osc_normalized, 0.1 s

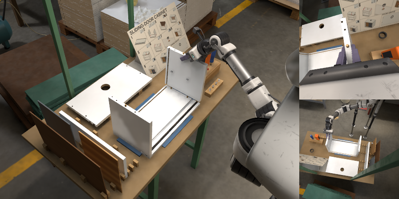R 754 -449 259, 69 0 -72, 0 -100 0, 16. Base. Camera 201 508 1114, 43 -54 -72, -78 -63 1

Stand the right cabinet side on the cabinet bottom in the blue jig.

[0.000, 0.000, -0.019, 0.000, 0.000, 0.000, 1.00, 0.000, 0.000, 0.000]
